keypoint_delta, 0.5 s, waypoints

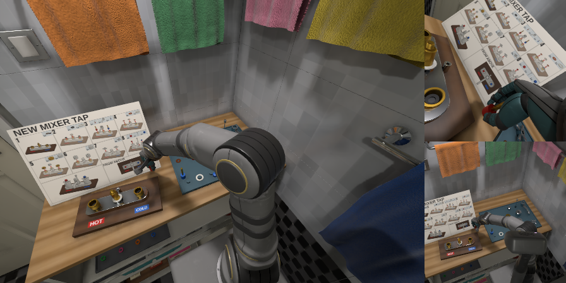R -241 533 413, 1 100 0, -71 1 71, 13, tips 13 24 104, 20 49 105, 4 49 105. Base. Camera 624, 0 69 72, 100 0 0

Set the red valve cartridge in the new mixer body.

R361456388493501514503500486t502517494i498490496m500491496 B500500500
